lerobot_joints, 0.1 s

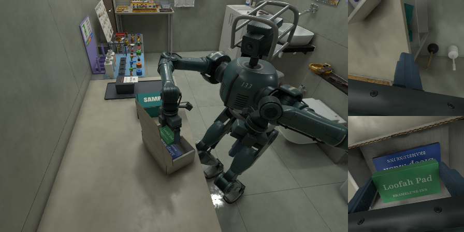R joints 106 9 -97 73 -73 91 -116, 498 5 909, 0 0 -100, 1 100 0, 99. L joints 136 71 -109 125 -75 84 -83, 392 262 979, 34 -13 -93, -63 70 -33, 0. Torso joints 247. Base. Camera 822 517 1525, -43 -63 -65, -84 54 2
{"right_j1.pos": 106.3, "right_j2.pos": 8.8, "right_j3.pos": -96.6, "right_j4.pos": 73.3, "right_j5.pos": -73.2, "right_j6.pos": 90.6, "right_j7.pos": -116.0, "right_grip.pos": 90, "left_j1.pos": 135.8, "left_j2.pos": 71.3, "left_j3.pos": -108.9, "left_j4.pos": 125.3, "left_j5.pos": -75.5, "left_j6.pos": 83.9, "left_j7.pos": -82.9, "left_grip.pos": 0, "t1.pos": 247.1, "forward.pos": 0.0, "left.pos": 0.0, "turn_left.pos": 0.0}

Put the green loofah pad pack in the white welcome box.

{"right_j1.pos": 106.1, "right_j2.pos": 8.8, "right_j3.pos": -96.4, "right_j4.pos": 73.1, "right_j5.pos": -73.2, "right_j6.pos": 90.3, "right_j7.pos": -116.2, "right_grip.pos": 87, "left_j1.pos": 135.7, "left_j2.pos": 71.3, "left_j3.pos": -108.9, "left_j4.pos": 125.3, "left_j5.pos": -75.5, "left_j6.pos": 83.9, "left_j7.pos": -83.0, "left_grip.pos": 4, "t1.pos": 247.1, "forward.pos": 0.0, "left.pos": -0.1, "turn_left.pos": 0.0}
